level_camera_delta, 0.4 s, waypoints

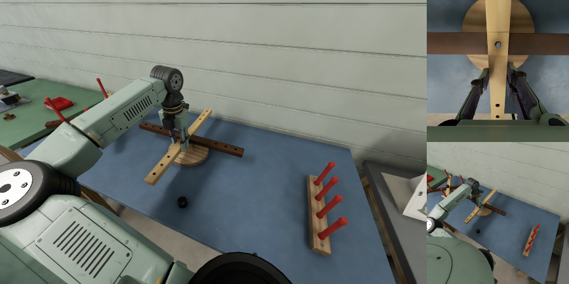R -131 408 443, 0 100 0, 93 0 -37, 31. Base. Head 23 42. Camera 503, 0 67 74, 100 0 0

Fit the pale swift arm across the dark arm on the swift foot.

R500503500500500500517
